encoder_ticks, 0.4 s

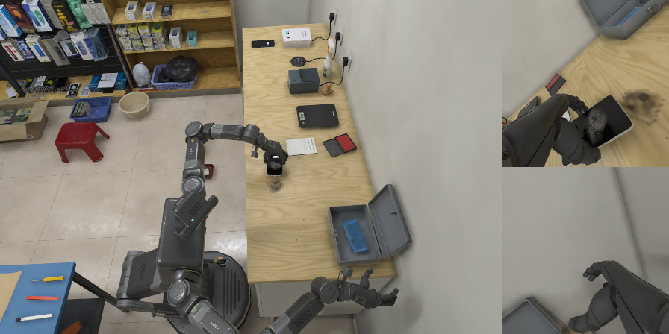R joints 122 43 -98 81 -128 47 -50, 755 -225 1111, 70 58 -42, 64 -77 1, 80, tips 15 0 124, 24 94 125, 6 95 125, -10 40 66, -21 39 60. L joints 99 94 -68 118 -94 71 -158, 435 426 946, 3 -1 -100, -100 6 -3, 72, tips 14 -4 124, 24 -90 126, 6 -91 125, -10 -42 56, -22 -42 51. Torso joints 168. Base. Camera 365 -552 2275, -3 58 -81, 100 -2 -5
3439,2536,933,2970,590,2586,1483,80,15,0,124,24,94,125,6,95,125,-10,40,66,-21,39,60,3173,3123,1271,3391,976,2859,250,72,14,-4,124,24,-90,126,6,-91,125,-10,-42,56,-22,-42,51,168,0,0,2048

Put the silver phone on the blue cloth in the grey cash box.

3439,2537,933,2972,590,2586,1484,79,15,0,124,24,94,125,6,95,125,-10,40,66,-21,39,60,3180,2959,1300,3384,879,2928,407,57,16,-27,123,23,-76,125,6,-85,125,-10,-42,56,-22,-42,51,168,0,0,2048
